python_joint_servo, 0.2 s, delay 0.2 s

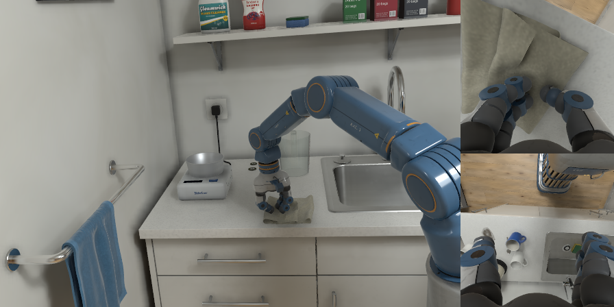R joints -21 -2 -11 105 -20 81 -75, 357 -221 1279, 0 0 -100, 0 100 0, 115, tips 0 -72 116, 15 70 117, -15 70 117. L joints 23 57 -28 59 14 57 -109, 515 508 932, 4 -8 -100, -41 91 -8, 9, tips 0 15 114, 15 -17 117, -15 -17 117. Torso joints 262. Camera -790 423 1514, 94 15 -30, 13 -99 -8
right.servo_j([-0.374, -0.034, -0.185, 1.834, -0.354, 1.419, -1.314])
right.gripper.move(0.115)
right.move_thumb(0.000, -0.072, 0.116)
right.move_index(0.015, 0.070, 0.117)
right.move_middle(-0.015, 0.070, 0.117)
left.servo_j([0.399, 0.995, -0.488, 1.028, 0.249, 0.987, -1.909])
left.gripper.move(0.009)
left.move_thumb(0.000, 0.015, 0.114)
left.move_index(0.015, -0.017, 0.117)
left.move_middle(-0.015, -0.017, 0.117)
torso.move(0.262)

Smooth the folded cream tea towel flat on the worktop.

right.servo_j([-0.374, -0.031, -0.185, 1.832, -0.354, 1.420, -1.313])
left.servo_j([0.380, 1.005, -0.499, 1.027, 0.237, 0.979, -1.888])
left.gripper.move(0.023)
left.move_thumb(0.000, 0.023, 0.116)
left.move_index(0.015, -0.020, 0.117)
left.move_middle(-0.015, -0.020, 0.117)
